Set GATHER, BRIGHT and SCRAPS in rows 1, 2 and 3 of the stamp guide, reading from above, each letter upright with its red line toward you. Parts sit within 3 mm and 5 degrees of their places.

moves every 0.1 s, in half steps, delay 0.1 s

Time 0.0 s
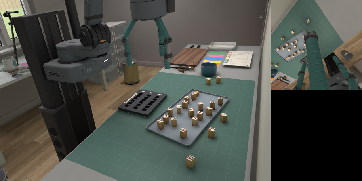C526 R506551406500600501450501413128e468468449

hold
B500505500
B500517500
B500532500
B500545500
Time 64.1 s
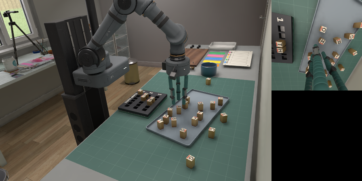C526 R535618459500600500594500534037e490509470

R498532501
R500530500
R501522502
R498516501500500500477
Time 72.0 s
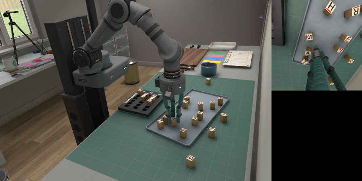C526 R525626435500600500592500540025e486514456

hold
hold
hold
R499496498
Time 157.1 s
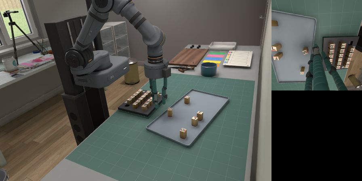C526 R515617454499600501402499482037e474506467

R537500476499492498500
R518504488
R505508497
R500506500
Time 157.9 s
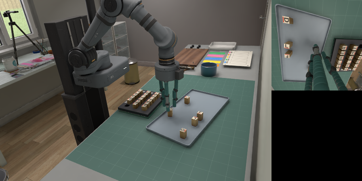C526 R522618450500600500402500478037e479509465

R504532499
R503528501
R498524501
R500516500499500498477
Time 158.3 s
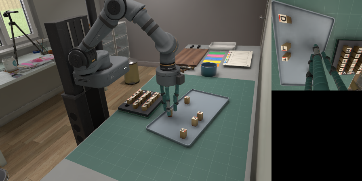C526 R523625450500600500403500478037e482512464

R500508500
R500502500500500500500
hold
hold
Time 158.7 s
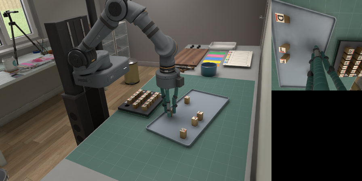C526 R523626450500600500402500478025e482513464

hold
hold
hold
R500496500
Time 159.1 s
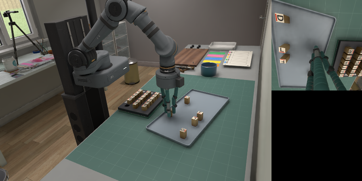C526 R523626450500600500402500478024e482513464

R500476500
R497454502
R479440509500504500500e458472513
R462436518498508501500e443464523
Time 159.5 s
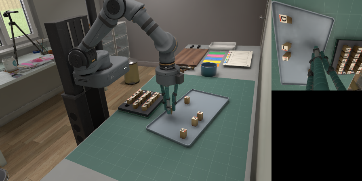C526 R522620450500600500402500478024e477508466

R433454532500510500500
R412478544501512502500
R399494550501516502500
R393498552501518502500
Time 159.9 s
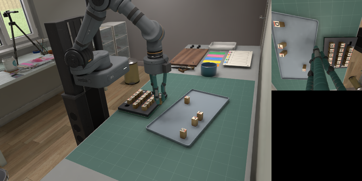C526 R507611458501600499401501486024e460499473

R391500553501516502500
R391500553502516503500
R402502548502516503500
R417502541501514502500
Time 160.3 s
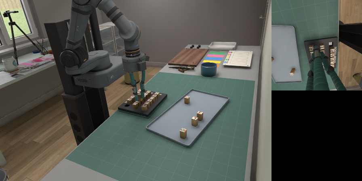C526 R483611469501600498400501499024e443493480

R439502531501510502500
R460506519
R482524509
R495540503503502501500
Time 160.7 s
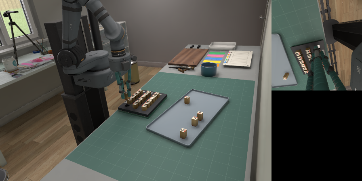C526 R472612475500600498400500505024e438492483

R500536500
R500522500
R500510500
hold
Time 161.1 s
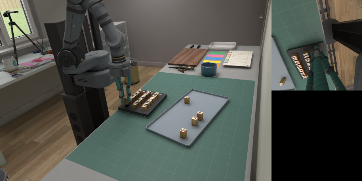C526 R471619475500600500400500506024e443494482

hold
hold
R500506500
R501514502
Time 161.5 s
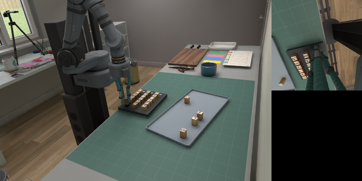C526 R471620475500600500400500506024e443495482

R501516502
R500516500
R500520500e513514501
R500520500
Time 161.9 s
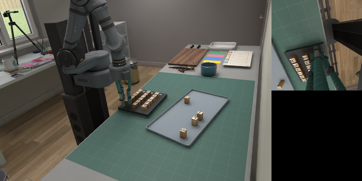C526 R472624475500600500400500506024e447497481

R498512501500500500500
R500504500
hold
hold
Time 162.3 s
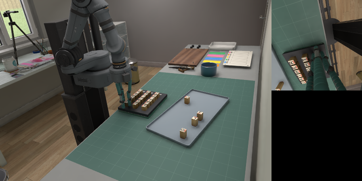C526 R471625475500600500400500506024e447498481

R500502500500500500513
hold
hold
hold
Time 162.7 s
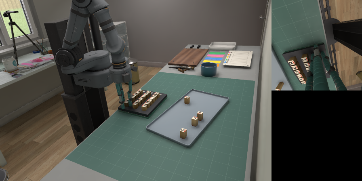C526 R471625475500600500400500506037e448498481

hold
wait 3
R500480500
R503454501
R507424500
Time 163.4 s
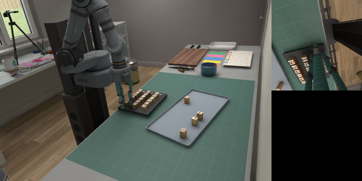C526 R472622475500600500400500506037e443495482

R512402500498500501519
R516386499
R523382499
R527390501
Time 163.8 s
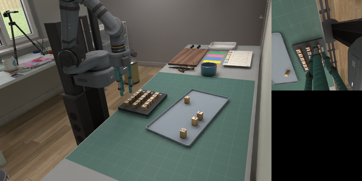C526 R474600475501600499400501506044e427489484

R529406500
R524430501
R517456501
R509478499
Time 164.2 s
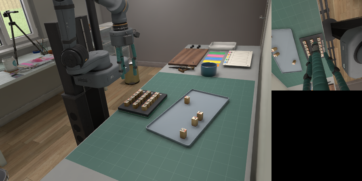C526 R480582476500600499400500506056e425489483

hold
hold
hold
hold
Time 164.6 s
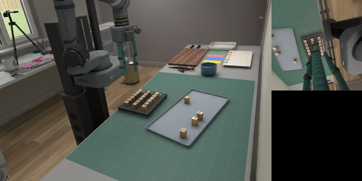C526 R481580475500600499400500506056e425489483

hold
hold
hold
hold
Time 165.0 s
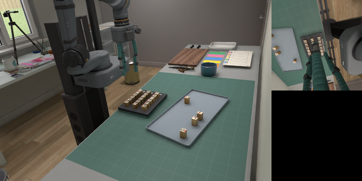C526 R481580475500600499400500506056e425489483

hold
hold
hold
hold
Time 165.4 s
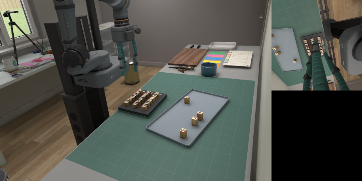C526 R481580475500600499400500506056e425489483

done
